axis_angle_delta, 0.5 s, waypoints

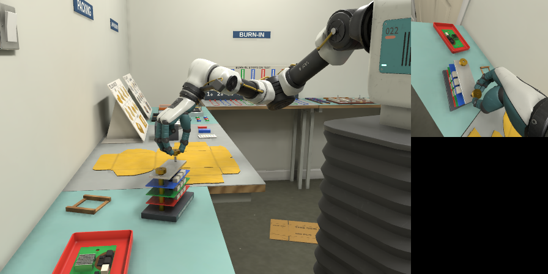R 431 -367 945, -1 2 -100, 100 10 -1, 19, tips 15 28 124, 23 62 125, 6 63 125, -10 42 56, -22 42 50. Base. Camera 757 500 1190, -42 -88 -22, -90 43 0

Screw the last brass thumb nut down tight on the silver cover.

position: 0.1 0.2 -0.9; rotation: 0.71 0.71 0.02 0.7; gripper: 0.4; thumb: 0.1 1.0 -0.3; index: -0.1 -0.5 -0.2; middle: 0.0 -0.6 -0.2; ring: 0.0 -0.1 0.1; little: 0.0 0.0 0.0
base: 0.0 0.0 0.0
